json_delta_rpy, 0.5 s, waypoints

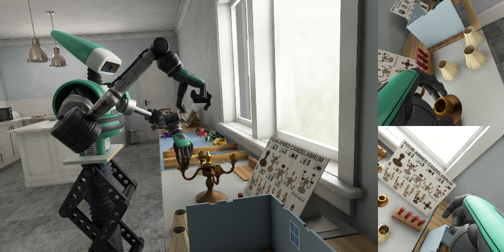R 436 -335 463, -1 0 -100, 98 18 -1, 40, tips 15 9 117, 15 85 118, 6 43 74, -10 40 66, -22 39 59. L 372 -51 198, -1 0 -100, -46 89 0, 36, tips 15 -21 124, 24 -73 126, 6 -72 125, -10 -40 66, -22 -39 59. Base. Camera 396 -1133 538, 2 99 -16, 100 -3 -8

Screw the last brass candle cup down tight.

{"right": {"position": {"x": 0.1, "y": -0.5, "z": -0.1}, "thumb": {"thumb_x": -0.1, "thumb_y": -0.1, "thumb_z": 0.0}, "index": {"index_x": 0.0, "index_y": -0.5, "index_z": 0.0}, "middle": {"middle_x": 0.0, "middle_y": 0.5, "middle_z": -0.3}, "ring": {"ring_x": 0.0, "ring_y": 0.2, "ring_z": -0.2}, "little": {"little_x": 0.3, "little_y": 0.0, "little_z": -0.4}}, "left": {"position": {"x": 0.0, "y": -0.9, "z": 1.0}, "rotation": {"roll": 0.0, "pitch": -0.2, "yaw": 48.5}, "grip": 0.24, "thumb": {"thumb_x": 0.0, "thumb_y": -6.3, "thumb_z": 0.0}, "index": {"index_x": 0.0, "index_y": 8.5, "index_z": 0.0}, "middle": {"middle_x": 0.0, "middle_y": 7.4, "middle_z": 0.1}, "ring": {"ring_x": -0.1, "ring_y": 0.1, "ring_z": 0.0}, "little": {"little_x": 0.3, "little_y": 0.2, "little_z": 0.0}}, "base": {"forward": 0.0, "left": 0.1, "turn_left": 0.0}}
